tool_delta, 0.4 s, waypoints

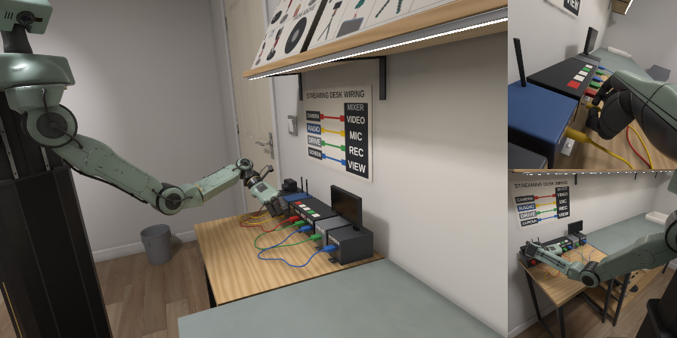R 71 473 1092, 41 91 -11, 26 -23 -94, 0, tips 22 50 128, 24 75 130, 8 54 76, -13 52 67. Base. Camera 504, -2 24 97, 100 10 0

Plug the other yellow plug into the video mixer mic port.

R505501502500500500501t501507496i501493497m500500500r500500500 B500500500
